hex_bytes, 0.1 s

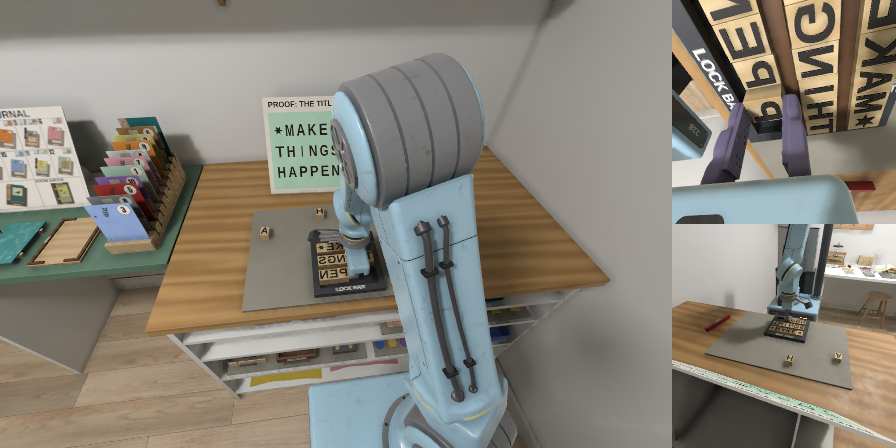R 41 564 406, 0 100 0, -12 0 99, 29. Camera 620, 0 72 69, 100 0 0

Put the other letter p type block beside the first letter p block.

80980E82A80080D800FFF
